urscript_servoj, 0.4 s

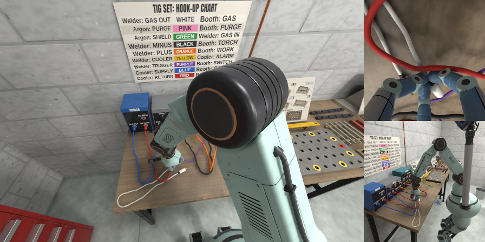R joints -32 27 119 -28 30 81, 366 194 37, 10 -14 -99, 91 -39 15, 1, tips 0 -2 146, 11 9 146, -7 4 143. Torso joints 283. Base. Head -8 46. Camera 51 199 685, 69 -10 -72, -14 -99 0
servoj([-0.5635, 0.4664, 2.0792, -0.4888, 0.5294, 1.4051])
rq_move(254)
set_thumb([0.000, -0.002, 0.146])
set_index([0.011, 0.009, 0.146])
set_middle([-0.007, 0.004, 0.143])
set_torso([0.283])
set_base([0.000, 0.000, 0.0000])
set_head([-0.1376, 0.8032])

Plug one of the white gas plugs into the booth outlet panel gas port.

servoj([-0.5635, 0.4526, 2.0757, -0.4752, 0.5468, 1.3899])
rq_move(234)
set_thumb([0.000, 0.017, 0.132])
set_index([-0.013, -0.008, 0.128])
set_middle([0.012, -0.007, 0.129])
